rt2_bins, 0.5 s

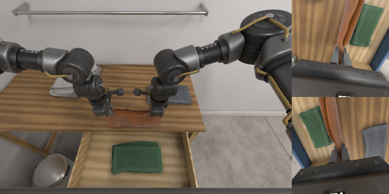R 450 -29 990, 14 14 -98, 99 -1 14, 9. L 451 161 990, 13 -13 -98, -99 0 -13, 10. Base. Head 0 52. Camera 125 0 1519, 61 0 -79, 0 -100 0

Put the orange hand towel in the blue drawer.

0 91 119 103 128 131 128 255 91 118 103 126 131 126 241 128 128 128 128 128
